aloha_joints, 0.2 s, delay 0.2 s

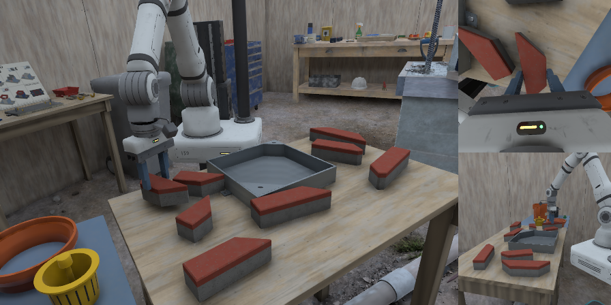R joints -1 24 113 0 44 -63, 534 8 77, -1 -1 -100, 90 -43 -1, 50. Torso joints 423. Base. Camera 1146 319 416, -90 -18 -39, -17 98 -7
[-0.020, 0.414, 1.975, -0.008, 0.766, -1.097, 0.45, 0.423, 0.000, 0.000, 0.000]

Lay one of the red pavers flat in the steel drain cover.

[-0.060, 0.297, 1.974, -0.004, 0.885, -0.876, 0.34, 0.424, 0.000, 0.000, 0.000]
